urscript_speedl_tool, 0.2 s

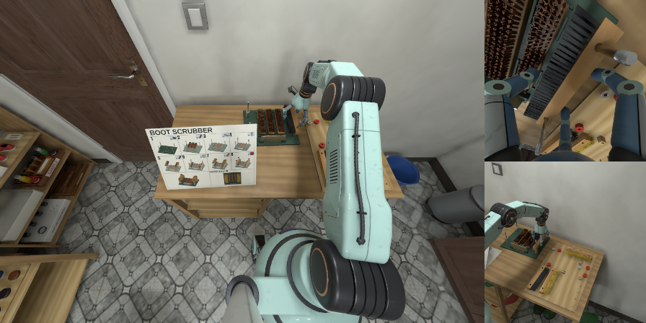R 283 661 623, -4 100 0, 100 4 5, 90, tips 0 -53 147, 46 27 147, -46 26 147. Base. Head 0 62. Camera 741, 0 88 47, 100 0 0

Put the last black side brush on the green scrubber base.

speedl(in_tool([-0.005, -0.006, -0.140, 0.00, 0.00, 0.00]), a=5)
rq_move(93)
set_thumb([0.000, 0.000, 0.000])
set_index([0.000, 0.000, 0.000])
set_middle([0.000, 0.000, 0.000])
set_base([0.000, 0.000, 0.00])
set_head([0.00, 0.00])
